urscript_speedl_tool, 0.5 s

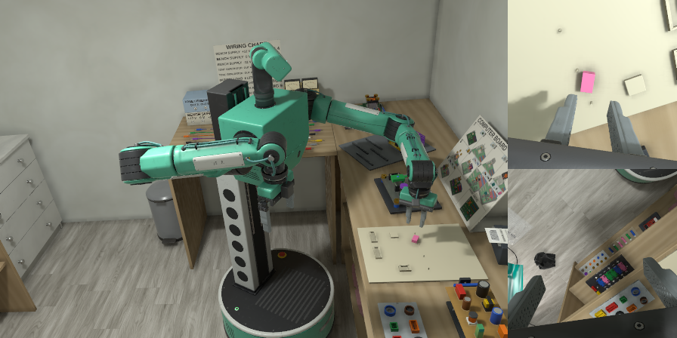R -10 727 960, 0 100 0, 56 0 83, 110. L 457 991 1204, -1 100 1, -82 -1 57, 35. Base. Camera 1085, -6 51 86, 99 11 0

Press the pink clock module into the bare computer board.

speedl(in_tool([0.001, 0.001, 0.000, 0.00, 0.00, 0.00]), a=5) # right
rq_move(0) # right
speedl(in_tool([0.008, -0.005, 0.039, 0.02, 0.00, -0.01]), a=5) # left
rq_move(175) # left
set_base([0.000, 0.000, 0.000])
